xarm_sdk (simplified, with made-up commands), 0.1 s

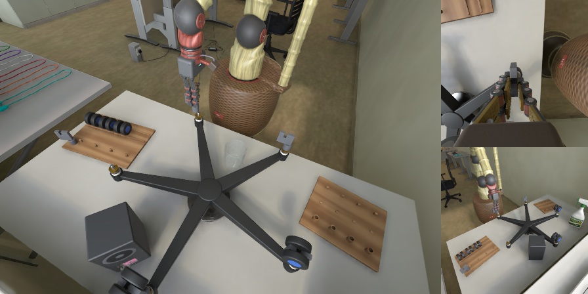R 410 64 203, 0 0 -100, -95 -32 0, 11. Base. Camera 790 539 679, -48 -41 -78, -70 71 6
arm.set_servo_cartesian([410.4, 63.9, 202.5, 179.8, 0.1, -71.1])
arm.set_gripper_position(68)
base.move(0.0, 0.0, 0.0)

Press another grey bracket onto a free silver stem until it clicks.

arm.set_servo_cartesian([409.8, 63.9, 202.8, 179.9, 0.0, -71.1])
arm.set_gripper_position(0)
base.move(0.1, -0.1, 0.0)
